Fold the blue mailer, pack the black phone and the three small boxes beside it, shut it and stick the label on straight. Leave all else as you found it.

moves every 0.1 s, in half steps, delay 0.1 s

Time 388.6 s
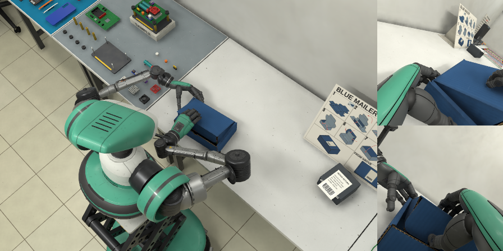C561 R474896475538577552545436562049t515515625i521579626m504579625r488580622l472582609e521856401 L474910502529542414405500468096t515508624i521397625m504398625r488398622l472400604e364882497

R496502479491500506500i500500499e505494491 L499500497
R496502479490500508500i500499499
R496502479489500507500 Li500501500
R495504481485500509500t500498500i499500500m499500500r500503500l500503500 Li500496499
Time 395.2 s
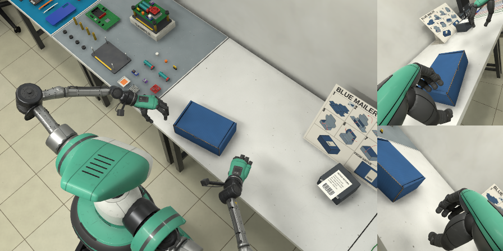C561 R525890412515593534529463588037t515520625i521572626m504573626r488573622l472575609e519841291 L440887472528594480404526490050t515485624i521421625m504421625r488420622l473418609e329819459

R572510486536514484500t500503499i500496499m500498499
R570510485533514485500t500501500i500499500m500499500
R570510485533514485500t500501500l500499500
R575510485537514485500
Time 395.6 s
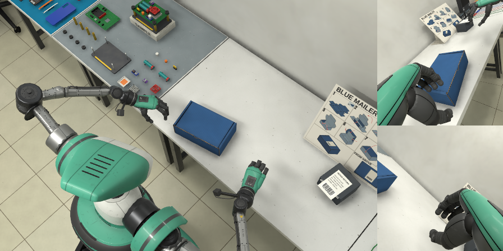C561 R540892410528580553532440573030t515524624i521569625m504570625r488570622l472573609e516841286 L440887473528594480404526490050t515485624i521421625m504421625r488420622l473418609e329819459

R585512484541516483500
R590516476537520483500
R592522461526524485500
R595526448516528489500
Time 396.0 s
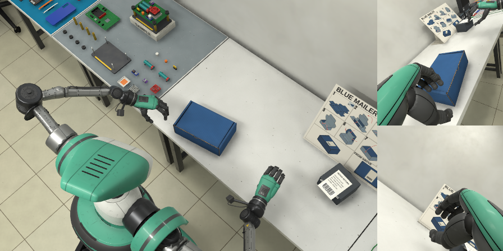C561 R558894407543561567532421552030t515524625i521569626m504569626r488570622l473572609e517845289 L440887472528594480404526490050t515485624i521421625m504421625r488420622l473418609e329819459

R597528442511530490500
R596528444508530491500e512512522
R596528444508532491500
R597526445508532491500
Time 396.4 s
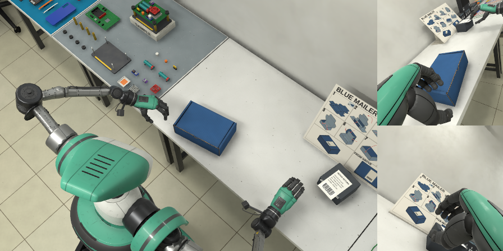C561 R578900396559551562535414538030t515524625i521569626m504569626r488570622l473572609e519848292 L440887472528594480404526490050t515485624i521421625m504421625r488420622l473418609e329819459

R597530445508532491500
R577520456507524493500
R541510476
hold
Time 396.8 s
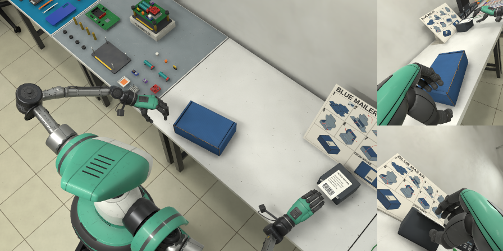C561 R597905386573544552536410525030t515524625i521569626m504569626r488570622l473572609e521853298 L440887472527594480404526490050t515485624i521421625m504421625r488420622l473418609e329819459

hold
R497500501500502500500
hold
R500500500
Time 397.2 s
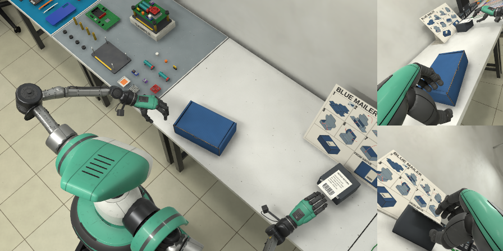C561 R599905385574543551536410524030t515524625i521569626m504569626r488570622l473572609e521854298 L440887472528594480404526490050t515485624i521421625m504421625r488420622l473418609e329819459

hold
R500498500
R499498502
R501498503
hold
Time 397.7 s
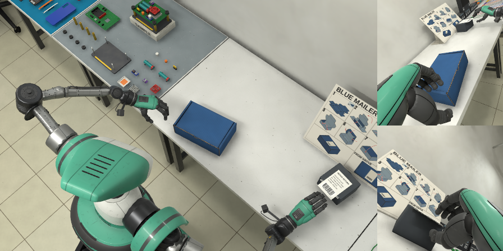C561 R599905385574544551536410524030t515524625i521569626m504569626r488570622l473572609e521854298 L440887472527594480404526490050t515485624i521421625m504421625r488420622l473418609e329819459

hold
hold
R519500512
R537500523
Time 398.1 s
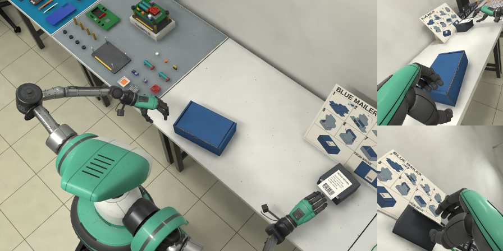C561 R599905385574544551536410524030t515524625i521569626m504569626r488570622l473572609e521854299 L440887472528594480404526490050t515485624i521421625m504421625r488420622l473418609e329819459

R543500529
R538500526
R531498522
R526496518
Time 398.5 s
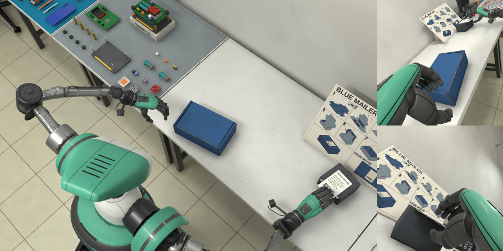C561 R607905391574544551536410524030t515524625i521569626m504569626r488570622l473572609e523857305 L440887473527594480404526490050t515485624i521421625m504421625r488420622l473418609e329819459

R517498510
hold
hold
Rt500503500i500496500m500497500r500497500l500497500
Rt500506500i500494500m500494500r500495500l500495500
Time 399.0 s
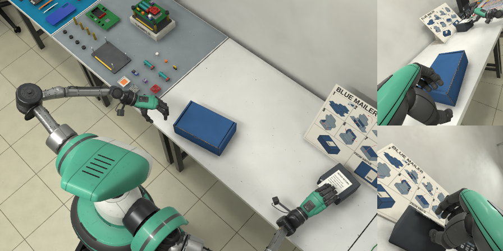C561 R610905393574544551536410524030t515524625i521569626m504569626r488570622l473572609e524858308 L440887472527594480404526490050t515485624i521421625m504421625r488420622l473418609e329819459

Ri500493500r500495500l500495500
Rt500505500i500493500m500494500r500495500l500495500
Rt500505500i500493500m500494500r500495500l500495500
Rt500505500i500493500m500494500r500495500l500494500
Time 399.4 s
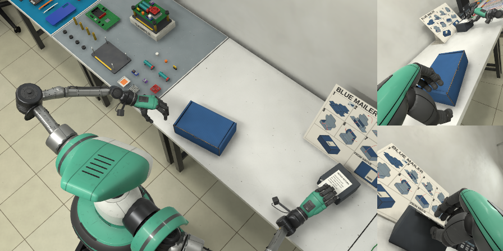C561 R610905393574544551536410524018t515530625i521562626m504563626r488565622l472567609e524858308 L440887472527594480404526490050t515485624i521421625m504421625r488420622l473418609e329819459

Rt500505500i500493500m500494500r500495500l500494500
Rt500505500i500493500m500494500r500495500l500494500
Rt500505499i500494499m500494499r500495500l500494500
Rt499505500i500498499m500495500r500495500l500494500
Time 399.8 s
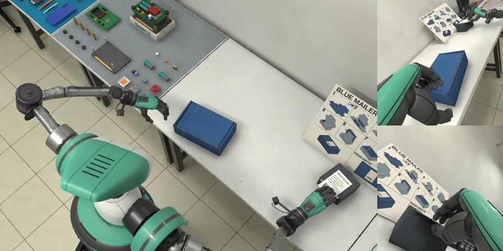C561 R610905393574544551536410524005t516535625i521555627m504556626r488559622l472559609e524858308 L440887472528594480404526490050t515485624i521421625m504421625r488420622l473418609e329819459

Rm500499500r500494500 L500500500
Rt500508497i499492497m500498498r500491500l500493500
Rt502515494i499487496m500495497
Rt503520491i498484494m500493496r501496498
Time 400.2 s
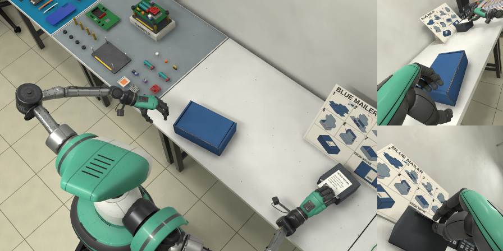C561 R610905393575543551536410524001t515538625i521554626m504554626r487552622l472553610e524858308 L440887472528594480404526490050t515485624i521421625m504421625r488420622l473418609e329819459

Rr501494497
Rt503520492
Rt503519492r501496498
Rr501495498
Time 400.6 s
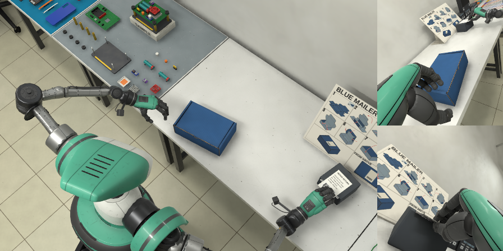C561 R610904393575543551536410524000t515540624i519551626m503552625r487550622l472549610e524858308 L440887473528594480404526490050t515485624i521421625m504421625r488420622l473418609e329819459

R496498495
R489486491499500502500
R481474486
R474462482
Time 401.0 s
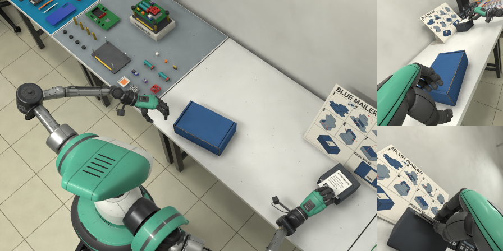C561 R610903392574543551536410524000t515540624i519551626m503552624r487549622l472549610e524857307 L441888473527594480404526490050t515485624i521421625m504421625r488420622l473418609e329819459

R474454482
R477450484
R476450485
R477448484
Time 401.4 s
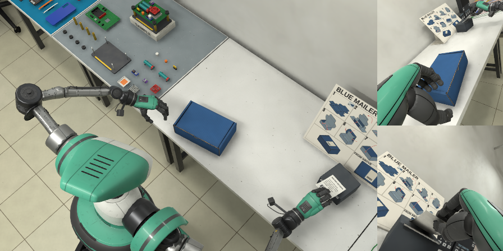C561 R604894388575544550536410524000t515541623i519551626m503551624r488546620l472549610e522852299 L440887472528594480404526490050t515485624i521421625m504421625r488420622l473418609e329819459

R480460487
R490478494
hold
R502500501
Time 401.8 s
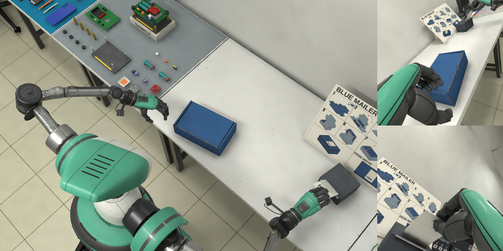C561 R601887386574544551536410524000t515541623i519551626m503551624r488546620l472549610e519847293 L440887472528594480404526490050t515485624i521421625m504421625r488420622l473418609e329819459

hold
hold
Rt502517493m501496499
Le496508500
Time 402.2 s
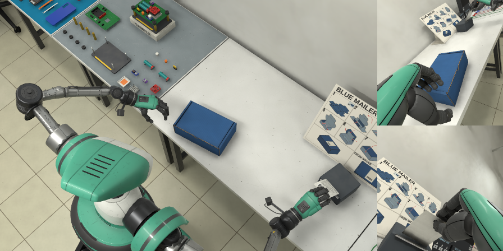C561 R601887386574544551536410524000t515541623i519551626m503551624r488546620l472549610e519848293 L440887472527594480404526490050t515485624i521421625m504421625r488420622l473418609e329819459

Le491520499
Le491528499
Le491532499
Le491536499
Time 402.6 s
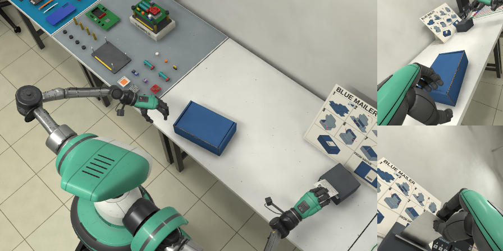C561 R601888386574544551536410524000t515541623i519551626m504552625r488546620l472549610e519848293 L440887473528594480404526490050t515485624i521421625m504421625r488420622l473418609e328822459

Le488530497
Le494526499
Le492522498
Le492522498
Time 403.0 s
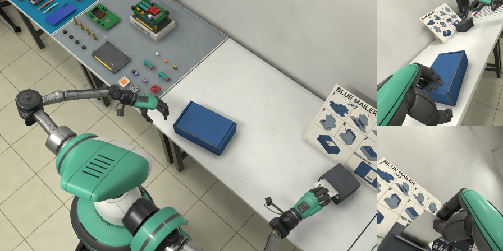C561 R601888386574544551536410524000t515541623i519551626m504552625r488546620l472549610e519848293 L440888472528594480404526490050t515485624i521421625m504421625r488420622l473418609e326828458

hold
Le494518499
hold
Le496520500
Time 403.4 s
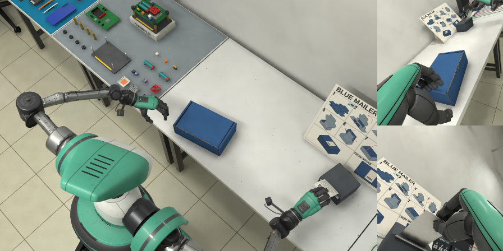C561 R601887386574544551536410524000t515541623i519551626m504552625r488546620l472549610e519847293 L440888472527594480404526490050t515485624i521421625m504421625r488420622l473418609e325832458

hold
Re500500500 Le498516499
hold
hold
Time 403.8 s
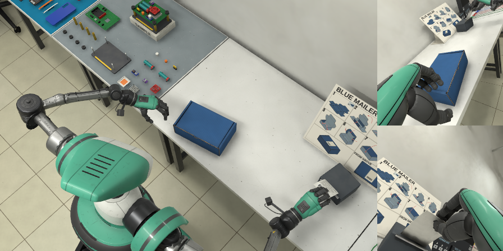C561 R601887386574544551536410524000t515541623i519551626m504552625r488546620l472549610e519848293 L440888472527594480404526490050t515485624i521421625m504421625r488420622l473418609e325835458

hold
R466498521502496497500 L523500528512502500500
R431498544505490496500 L546500554523506500500
R409500559506488494500e503506507 L560502570528508501500
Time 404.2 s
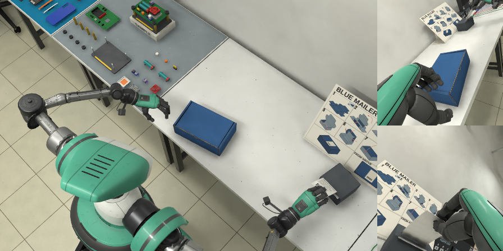C561 R596887389574542552535409524000t515541623i519551626m504552625r488546620l472549610e519848293 L443888476527595484404526493050t515486624i521421625m504421625r488420622l473418609e326836459

R411500560506488494500e508506514 L561502573528506501500
R409498559507488493500 L561502573531506500500
R409498559506488494500 L555502567529506499500
R411500558506488494500 L535500543519504500500
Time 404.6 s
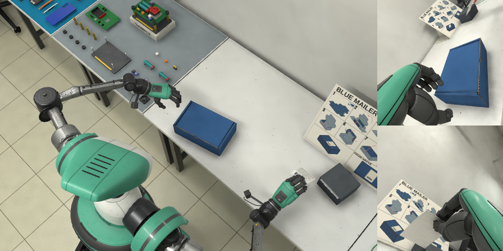C561 R578887401571537560529407523000t515541623i519551626m504552625r488546620l472549610e520849295 L455889491525597501403525503050t515486624i521421625m504421625r488420622l473418609e338840468

R409498559507488493500 L515498518
R409498559507488493500
R411498558508488495500e512522538
R411498558508486495500 L498500499
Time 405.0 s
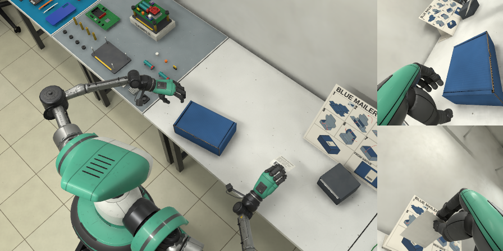C561 R559886413568531567523405521000t515541623i519551626m504552625r488546620l472549610e522854300 L458888495525597506403525505050t515486624i521421625m504421625r488420622l473418609e342842471

R412498559506486494500
R409500559506488494500
R411500558507488493500
R409498559507488493500e503534556
